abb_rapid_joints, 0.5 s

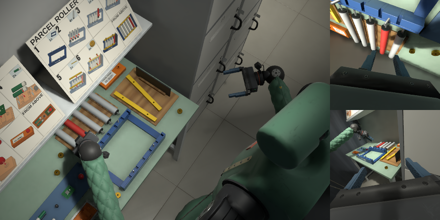R joints -24 -1 39 123 -88 86 -75, 422 -384 198, 64 75 -19, 76 -65 -2, 110. L joints 8 28 -20 111 25 -68 -145, 736 234 130, 59 -21 -78, -3 96 -28, 50. Torso joints 933. Base. Camera 129 505 1742, 25 -35 -90, -75 -66 5
T_ROB_R: MoveAbsJ [-23.7,-0.7,39.3,123.2,-87.5,85.7,-74.5], vmax, fine, tool0;
T_ROB_R: g_MoveTo 110.0;
T_ROB_L: MoveAbsJ [7.6,28.2,-19.7,110.6,25.0,-67.6,-145.1], vmax, fine, tool0;
T_ROB_L: g_MoveTo 49.8;
Set_torso [933.2];
Set_base [0.0,0.0,0.0];

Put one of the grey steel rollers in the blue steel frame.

T_ROB_R: MoveAbsJ [-23.7,-0.7,39.3,123.1,-87.5,85.7,-74.6], vmax, fine, tool0;
T_ROB_L: MoveAbsJ [8.4,26.1,-24.8,105.1,3.3,-66.6,-141.9], vmax, fine, tool0;
Set_torso [934.0];
Set_base [0.0,-0.1,0.0];
